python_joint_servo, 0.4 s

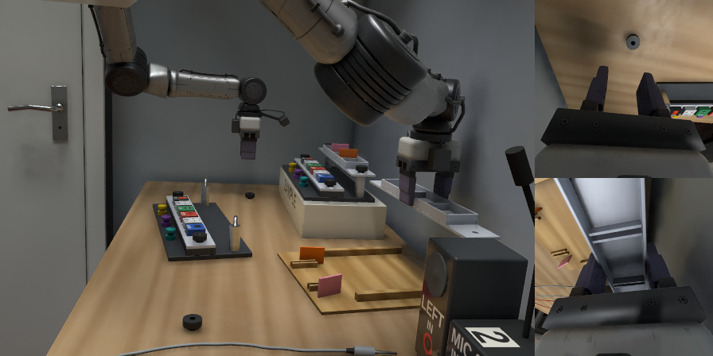R joints 45 18 -60 71 46 -87 -38, 566 -127 151, 0 0 -100, 99 -16 1, 54. L joints 8 42 -11 86 43 -88 -9, 432 474 125, 0 0 -100, -25 -97 0, 41. Torso joints 551. Camera -14 -864 362, 35 91 -21, 94 -34 6
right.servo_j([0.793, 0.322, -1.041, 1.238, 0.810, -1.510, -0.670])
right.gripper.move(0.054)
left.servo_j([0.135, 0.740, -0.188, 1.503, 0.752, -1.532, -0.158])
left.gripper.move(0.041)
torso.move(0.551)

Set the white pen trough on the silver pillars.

right.servo_j([0.773, 0.291, -1.074, 1.512, 0.803, -1.686, -0.456])
right.gripper.move(0.044)
left.servo_j([0.135, 0.740, -0.189, 1.504, 0.752, -1.533, -0.157])
